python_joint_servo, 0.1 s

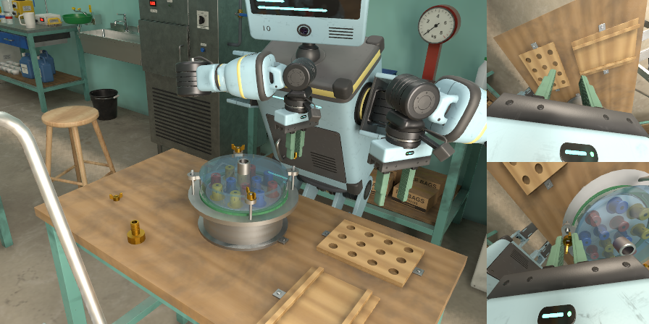R joints 128 -5 -78 100 -76 98 -146, 323 102 1061, -1 0 -100, 95 -30 0, 17. L joints 137 71 -89 106 -76 108 -84, 438 400 1092, 0 -1 -100, 85 -52 1, 46. Torso joints 413. Base. Camera 1208 618 1522, -71 -55 -43, -62 79 1
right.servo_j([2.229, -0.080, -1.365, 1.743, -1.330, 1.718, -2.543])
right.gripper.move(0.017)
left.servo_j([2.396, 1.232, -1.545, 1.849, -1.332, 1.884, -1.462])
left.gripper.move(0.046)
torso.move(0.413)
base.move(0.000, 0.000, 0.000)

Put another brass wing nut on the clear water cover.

right.servo_j([2.219, -0.086, -1.369, 1.746, -1.344, 1.718, -2.598])
right.gripper.move(0.008)
